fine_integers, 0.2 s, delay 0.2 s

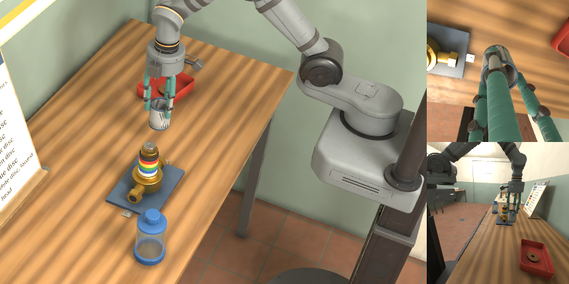R 603 73 145, 0 0 -100, 85 -52 0, 56. Camera 17 1475 1394, 21 -71 -67, -92 -38 12
60264,7314,14477,-27379,-15386,-90,5593

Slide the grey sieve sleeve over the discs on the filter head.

58576,13099,21898,-29075,-11838,70,5232
